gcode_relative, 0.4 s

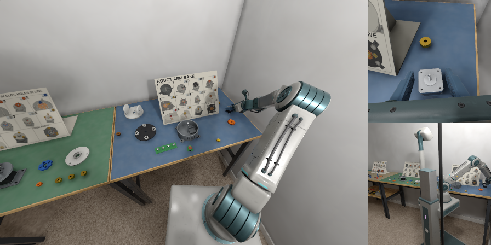R 707 -164 46, 62 44 -65, 58 -81 0, 56. Base. Head 2 48. Camera 2 153 644, 67 2 -74, 4 -100 0

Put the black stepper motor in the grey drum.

G91 G1 X-0.7 Y-0.3 Z3.4 A0.0 B0.0 C0.5 S31.4
